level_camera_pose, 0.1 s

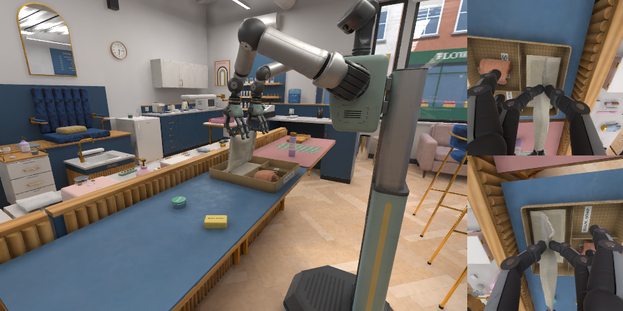R 115 205 1323, -7 100 4, 84 9 -54, 1, tips 0 -6 145, 23 78 145, 0 13 146, -23 78 145. L -7 197 1131, -7 100 4, -84 -8 54, 0, tips 0 8 146, 23 -77 145, 0 -9 148, -23 -77 145. Base. Camera 437, 0 27 96, 100 0 0
R529551581493600504584509446001t500500500i500500500m500500500r500500500 L498549533493600504416492554000t500500500i500500500m500500500r500500500 B500500500

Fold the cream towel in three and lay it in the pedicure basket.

R536558576495600502584506446000t500514492m500479490 L505556528495600502416495554000t500483491m500526486r500499500
